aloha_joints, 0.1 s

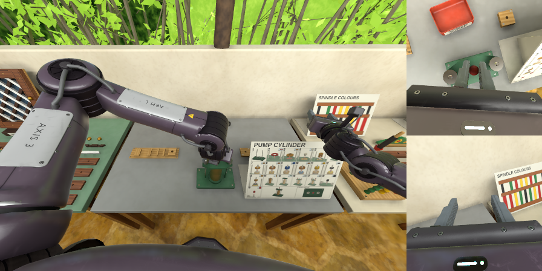R joints 77 87 -96 115 13 -42 -93, 618 -425 357, 96 -24 -17, -24 -97 0, 61. L joints 105 15 -108 113 -68 -22 -7, 467 -24 227, 48 -12 -87, -25 -97 0, 17. Torso joints 821. Base. Camera 135 5 711, 67 7 -74, 10 -99 0
[1.831, 0.256, -1.886, 1.980, -1.182, -0.390, -0.123, 0.15, 1.335, 1.523, -1.680, 2.014, 0.220, -0.725, -1.629, 0.56, 0.821, 0.000, 0.000, 0.000]

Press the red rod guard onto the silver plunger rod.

[1.827, 0.253, -1.888, 1.978, -1.182, -0.393, -0.122, 0.29, 1.335, 1.522, -1.681, 2.013, 0.221, -0.725, -1.630, 0.56, 0.821, 0.000, 0.000, 0.000]
